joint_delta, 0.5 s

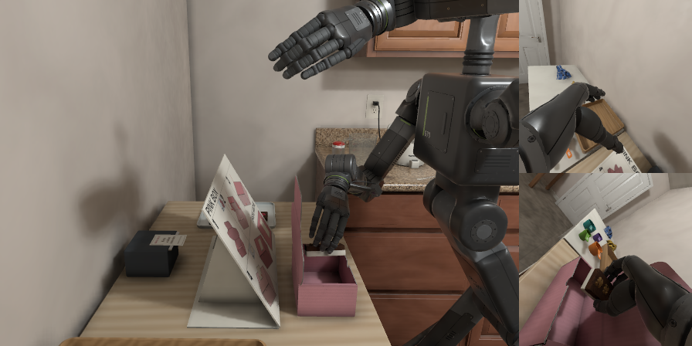R joints 30 1 -54 103 35 -58 -31, 370 197 125, 36 33 -87, -1 94 35, 47, tips 16 15 125, 21 78 125, 4 78 125, -12 73 122, -28 75 109. L joints -6 129 30 118 69 -72 144, 479 361 531, 78 -14 -61, -25 -96 -10, 96, tips 15 12 123, 21 -106 124, 4 -106 125, -13 -107 122, -28 -104 102. Torso joints 385. Base. Camera 513 993 540, 1 -96 -29, -100 -1 0

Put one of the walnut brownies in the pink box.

R534464464435487549530485t500506499i500496500m500498500r500500500l500501500 L500501501500501500500500 B500500500
